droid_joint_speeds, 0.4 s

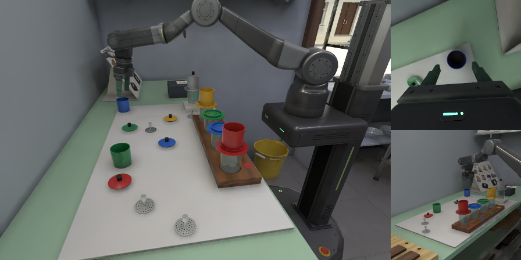R joints 17 73 26 1 72 -3, 789 -294 108, 16 -4 -99, -25 -97 0, 78. Torso joints 481. Base. Camera 620 716 409, -15 -87 -46, -99 16 1

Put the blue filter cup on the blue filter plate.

[0.01, 0.10, -0.15, 0.00, 0.03, 0.00, 0.29, 0.000, 0.000, 0.000, 0.000]
